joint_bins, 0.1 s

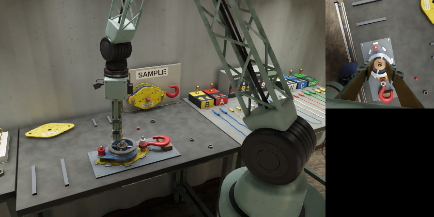R joints 65 28 125 6 25 -52, 297 -544 135, 5 0 -100, -33 -94 -1, 46. Torso joints 147. Camera 520 376 694, -38 -82 -44, -91 42 1

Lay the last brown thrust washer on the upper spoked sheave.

128 128 128 124 128 132 49 128
